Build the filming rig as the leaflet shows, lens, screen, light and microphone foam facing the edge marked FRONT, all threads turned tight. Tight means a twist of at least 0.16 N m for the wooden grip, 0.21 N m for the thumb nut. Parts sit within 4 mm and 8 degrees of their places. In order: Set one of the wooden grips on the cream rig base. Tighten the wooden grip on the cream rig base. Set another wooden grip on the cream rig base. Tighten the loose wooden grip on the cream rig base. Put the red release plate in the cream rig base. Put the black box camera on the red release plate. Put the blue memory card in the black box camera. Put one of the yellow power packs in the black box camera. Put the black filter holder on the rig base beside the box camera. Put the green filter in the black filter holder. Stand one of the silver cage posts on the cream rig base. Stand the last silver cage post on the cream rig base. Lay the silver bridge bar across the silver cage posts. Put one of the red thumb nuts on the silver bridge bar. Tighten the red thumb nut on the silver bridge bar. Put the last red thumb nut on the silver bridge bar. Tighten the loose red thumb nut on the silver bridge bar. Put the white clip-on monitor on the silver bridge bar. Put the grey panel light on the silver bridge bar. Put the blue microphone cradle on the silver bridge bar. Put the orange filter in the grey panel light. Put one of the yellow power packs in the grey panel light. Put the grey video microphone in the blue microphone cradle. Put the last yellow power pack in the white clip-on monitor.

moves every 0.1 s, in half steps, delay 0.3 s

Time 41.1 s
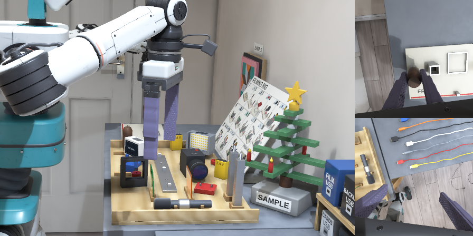C514 R496576486500600500477500403128e448537436 L474620751500600500512500401033e419542701

L498500501500606500500
L498500501502606499500
L498500501502606499500
L501500502502606499500
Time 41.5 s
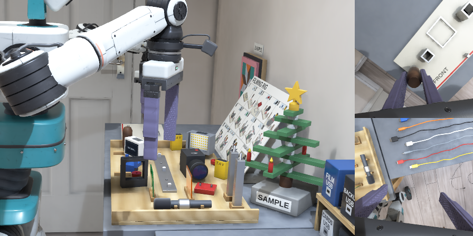C514 R496576486500600500477500403128e448537436 L474620751500600500429500430033e420542700

L501500502502606499500
L501500502502606499500
L502500503502606499500
L502500503502606499500
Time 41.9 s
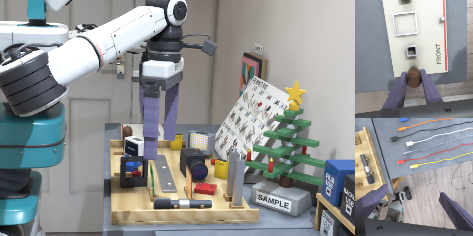C514 R496576486500600500477500403128e448537436 L474620751500600500400500503033e419543701

L504500502502606499500
L504500502500606497500
L504500502500606497500e500496500
L506500501500606497500
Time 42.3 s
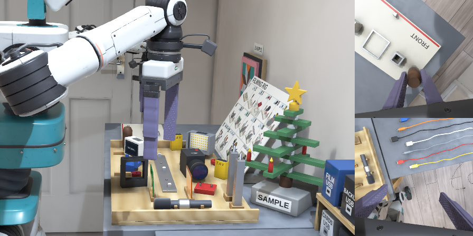C514 R496576486500600500477500403128e448537436 L474620751500600500433500574033e419544701

L504500499500606497500
L504500499500608497500
L504500499499608498500
L504500499499606498500
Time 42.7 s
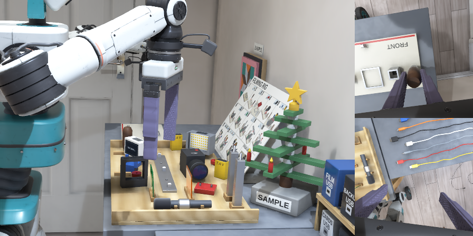C514 R496576486500600500477500403128e448536436 L474620751500600500507500600033e419543701

L505500496500606497500
L505500496499606498500
L503500498499606498500
L502500496499606498500
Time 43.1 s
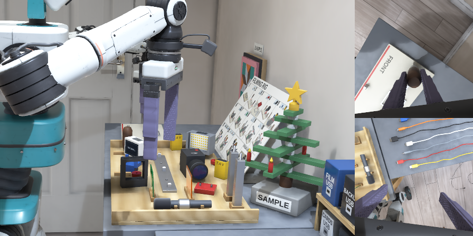C514 R496576486500600500477500403128e448537436 L474620751500600500577500564033e419544701

L502500496500604500500
L502500496500590500500e499496498
L502500496500568500510
L502500496500538500508
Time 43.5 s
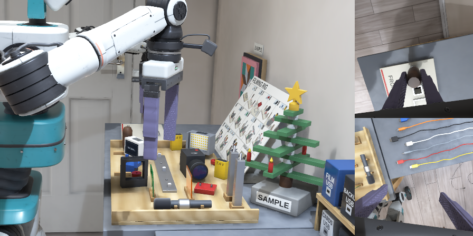C514 R496576486500600500477500403128e448536436 L474620752500600500599500489033e419545701

hold
hold
hold
hold
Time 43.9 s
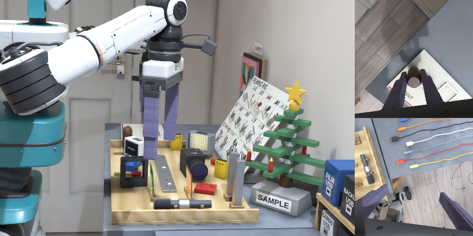C514 R496576486500600500477500403128e448536436 L474620751500600500586500449035e419544701

L498500501500498500500
L497500500500484500500
L497500500500466500500
L500498500499436498500
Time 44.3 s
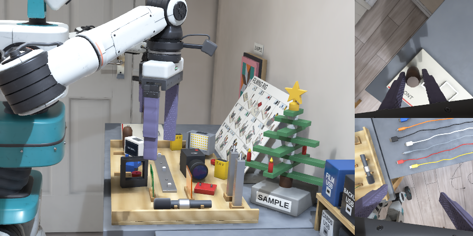C514 R496576486500600500477500403128e448536436 L474620751500600500586500449041e419544701

L500500500499410498500
L500500500500400500500
L500500500498398501500
L502500499498396501500
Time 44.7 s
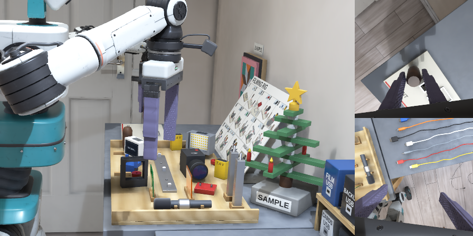C514 R496576486500600500477500403128e448536436 L474620751501600500599499483041e418544701

Re501500502 L500500500500396500500e500492500
L500500500500398500500
L500500500500398500500
L500500500500396500500
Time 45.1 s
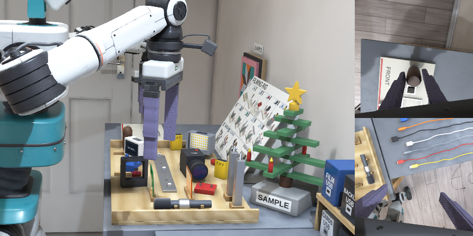C514 R496576486500600500477500403128e448536436 L474620751500600500587500549041e419544701

L500500500500396500500
L500500500500398500500
L500500500500398500500
L500500500500398500500
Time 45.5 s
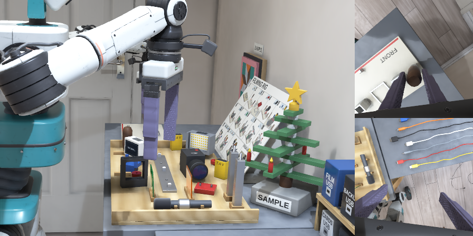C514 R496576486500600500477500403128e448536436 L474620751500600500517500599041e419543701

L500500500500396500500
L500500500500396500500e499494498
L498500501500398500500
L500500500500398500500
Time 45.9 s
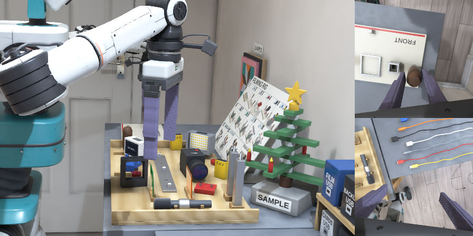C514 R496576486500600500477500403128e448536436 L474620751500600500443500582041e419543701

L500500500500396500500
L500500500500396500500
L500500500500398500500
L500500500500398500500
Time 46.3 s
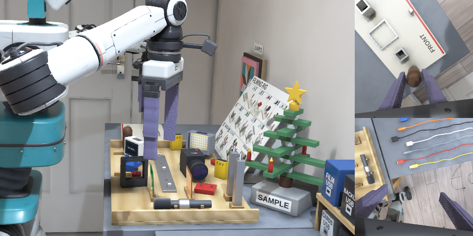C514 R496576486500600500477500403128e448536436 L474620751500600500401500517041e419543701

L500500500500400500500e502494499
L500500500500414500500
L502500499500434500480
L500500500500462500500
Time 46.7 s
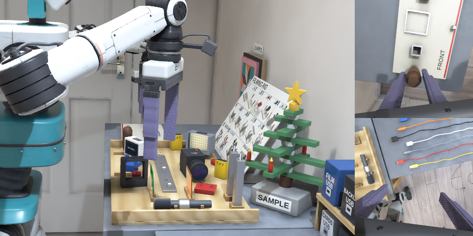C514 R496576486500600500477500403128e448536436 L474620751500600500418500443041e419542701

L500500500500486500500
L500500500500496500500
hold
hold
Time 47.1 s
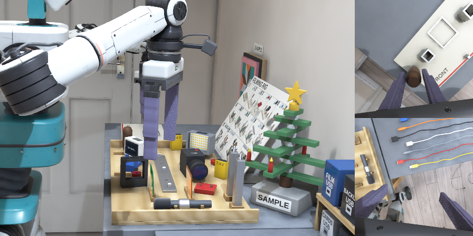C514 R496576486500600500477500403128e448536436 L474620751500600500448501415041e419542701

hold
hold
L499500498500546500500
L499500498500590500500
L500500500500606500500
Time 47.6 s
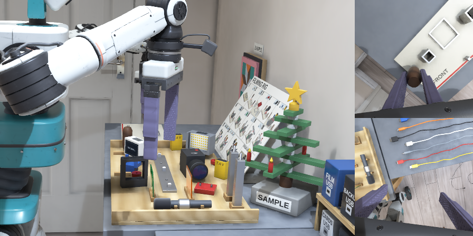C514 R496576486500600500477500403128e448536436 L474620751500600500449500414033e419542701

L500500500500608500500
L500500500500606500500
L500500500500606500500
L500500500500608500500e500496497
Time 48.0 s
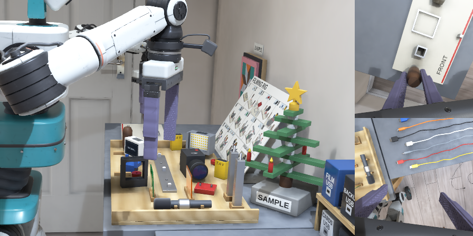C514 R496576486500600500477500403128e448536436 L474620751500600500408500462033e419543701

L500500500502608499500
L500500500502606499500
L500500500500606500500
L500500500500608500500
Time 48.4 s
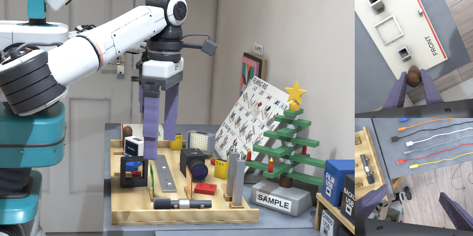C514 R496576486500600500477500403128e448536436 L474620751500600500409500541033e419543701

L502500499502608499500
L502500499502606499500
L502500499500606500500
L502500499500608500500
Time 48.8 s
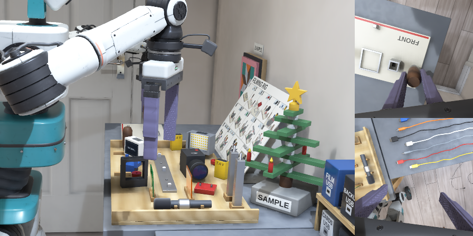C514 R496576486500600500477500403128e448536436 L474620751500600500458500591033e419543701

L502500499500608500500
L502500499500606500500
L502500499502606499500e497496500
L502500499502608499500
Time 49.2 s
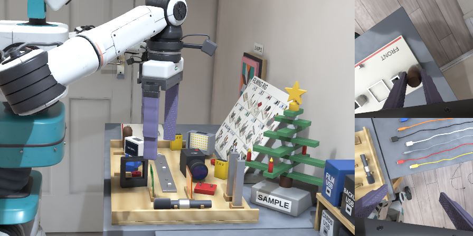C514 R496576486500600500477500403128e448536436 L474620751500600500546500589033e419544701

L500500497500608500500
L500500497500608500500
L500500497500604500500
L500500497500588500500
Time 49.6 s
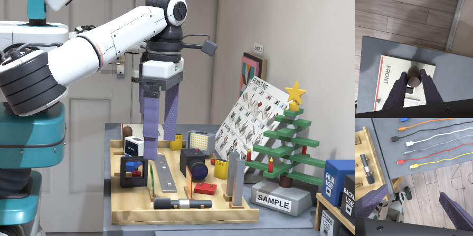C514 R496576486500600500477500403128e448537436 L474620751500600500596500527033e419544701

L500500497500568500510
L500500497500538500508
L500500497500514500500
hold
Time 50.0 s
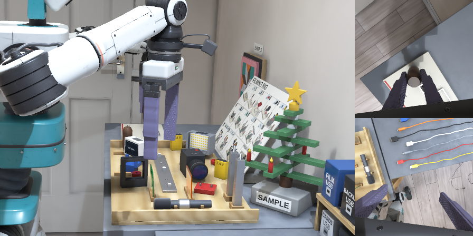C514 R496576486500600500477500403128e448537436 L474620751500600500591500458033e419545701

L498500501502496499500
L498500501500482500500
L498500501500466500500
L502500499500436500500
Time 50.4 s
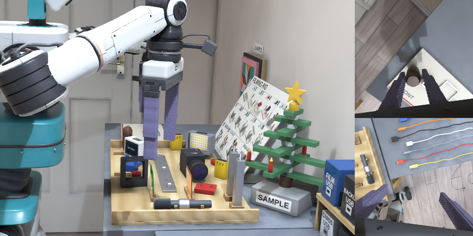C514 R496576486500600500477500403128e448537436 L474620751500600500585500448041e418545701

L500500500499410498500e502492499
L500500500499400498500
L500498500500398500500
L498500501500396500500
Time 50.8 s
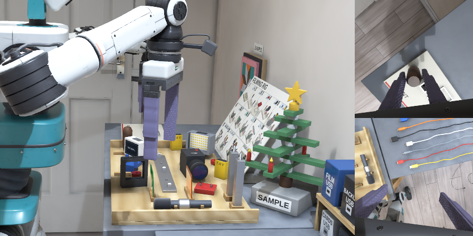C514 R496576486500600500477500403128e448536436 L474620751500600500598500482041e418544701

L501500502500396500500
L500500500500398500500
L500500500500398500500
L500500500499396498500
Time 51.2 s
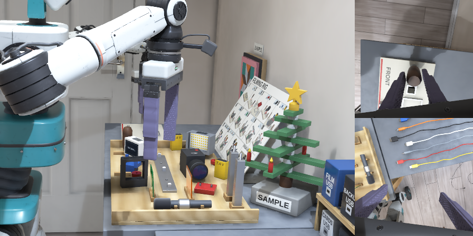C514 R496576486500600500477500403128e448536436 L474620751501600500582499557041e418544701

L500500500499396498500
L500500500500398500500
L500500500498398501500
L502500499500398500500e503492498
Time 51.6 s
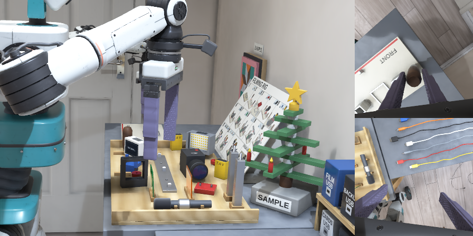C514 R496576486500600500477500403128e448536436 L474620751501600500518500598041e418544701

L500500500500396500500
L500500500500396500500
L500500500500398500500
L500500500500398500500
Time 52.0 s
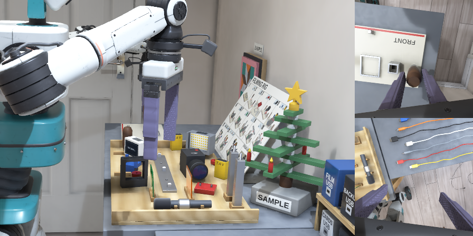C514 R496576486500600500477500403128e448536436 L474620751500600500444500583041e419543701

L500500500500396500500
L500500500500396500500
L500500500500398500500
L500500500499398498500
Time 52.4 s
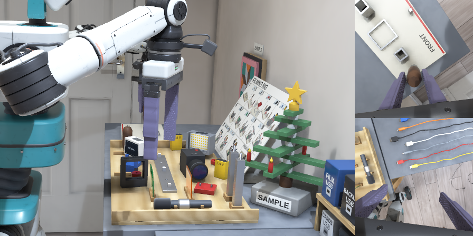C514 R496576486500600500477500403128e448536436 L474620751500600500404500528041e419543701

L500500500499400498500e503494500
L500500500498414501500
L500500500498434501480
L500500500500462500500
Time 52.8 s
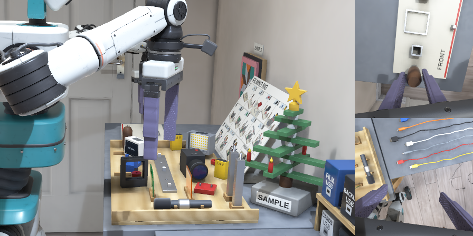C514 R496576486500600500477500403128e448537436 L474620751501600500417501444041e419542701

L500500500500484500500
hold
hold
hold
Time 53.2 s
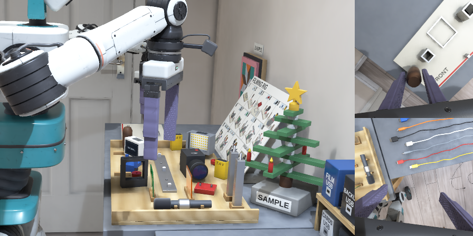C514 R496576486500600500477500403128e448537436 L474620751501600500446500416040e419542701

hold
L500500500500546500500
L500500500500590500500
L500500500500604500500
L500500500502606499500
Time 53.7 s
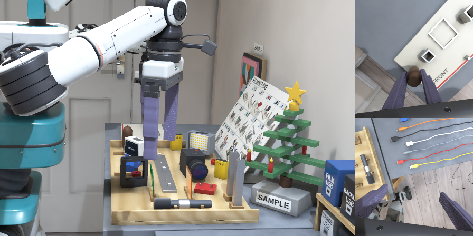C514 R496576486500600500477500403128e448537436 L474620751501600500437500423033e419542701

L500500500502608499500
L500500500502606499500
L500500500502606499500
L500500500502606499500
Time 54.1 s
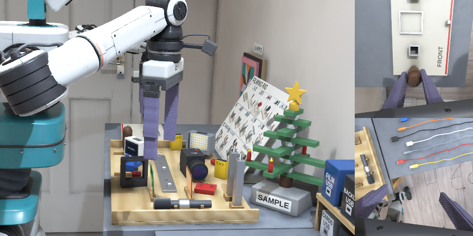C514 R496576486500600500477500403128e448537436 L474620751500600499400500492033e419543701

L500500500502606499500e498496501
L500500500502606499500
L500500500502606499500
L500500500502608499500
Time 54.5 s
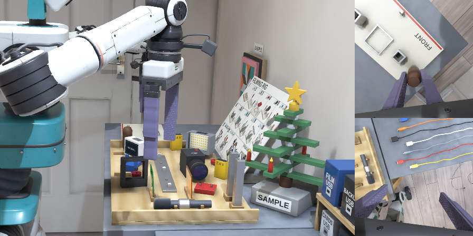C514 R496576486500600500477500403128e448537436 L474620751500600500425500566033e419543701

L500500500500608500500
L502500499500606500500
L502500499500606500500
L502500499500604500500
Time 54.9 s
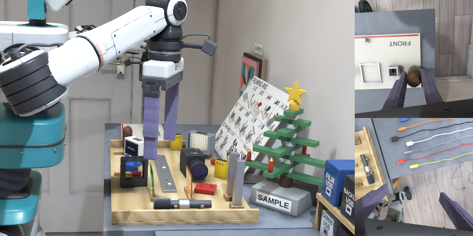C514 R496576486500600500477500403128e448537436 L474620751500600500497500600033e419544701

L502500499500588500500
L502500499500572500500
L502500499500564500500e499494498
L502500499500562500500
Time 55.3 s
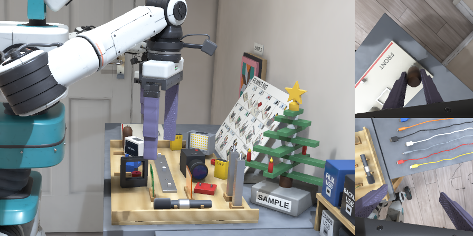C514 R496576486500600500477500403128e448537436 L474620751500600500566500575033e419544701

L502500499500560500500
L502500499500560500500
L502500499500562500500
L502500499499562498500
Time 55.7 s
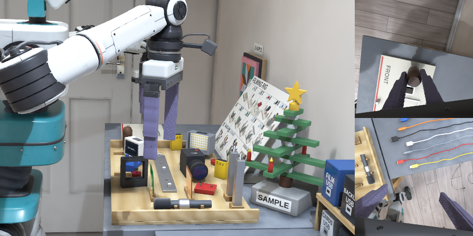C514 R496576486500600500477500403128e448536436 L474620751500600500591500542033e419544701

L500500500500552497500
L500500500502540499500
L501500502500524500500
hold
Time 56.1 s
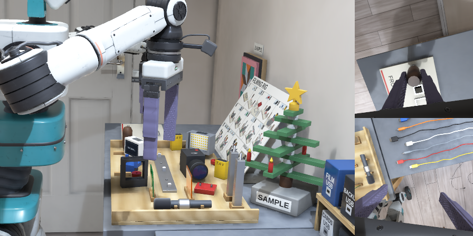C514 R496576486500600500477500403128e447536436 L474620751500600499600500499033e419544701

hold
hold
L500500500502502499514
hold
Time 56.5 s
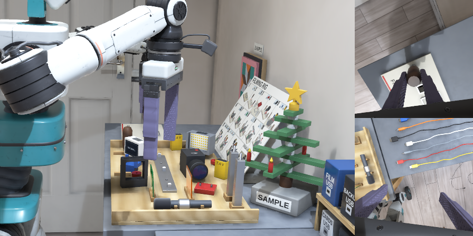C514 R496576486500600500477500403128e447536436 L474620751500600499599500485033e419544701

hold
hold
hold
hold
